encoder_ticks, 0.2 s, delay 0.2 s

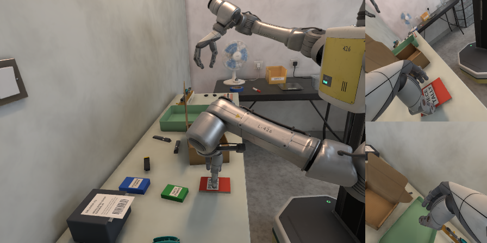R joints 93 71 -64 107 -101 82 -122, 597 -194 1105, 0 0 -100, 100 0 0, 24, tips 15 31 135, 25 71 135, 6 71 135, -11 72 131. L joints 43 50 -30 94 98 -87 -58, 617 250 821, -1 -1 -100, 16 99 -1, 65, tips 12 -11 134, 25 -91 136, 6 -92 135, -11 -92 131. Torso joints 642. Base. Camera 678 844 1257, 5 -93 -38, -100 -2 -9
3103,2859,1325,3267,899,2983,658,24,15,31,135,25,71,135,6,71,135,-11,72,131,2541,2615,1702,3120,3161,1058,1383,65,12,-11,134,25,-91,136,6,-92,135,-11,-92,131,642,0,0,2048

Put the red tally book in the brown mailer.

3104,2859,1325,3266,899,2984,658,24,15,31,135,25,71,135,6,71,135,-11,72,131,2533,2611,1698,3117,3154,1064,1375,65,12,-11,134,25,-91,136,6,-92,135,-11,-92,131,642,0,0,2048
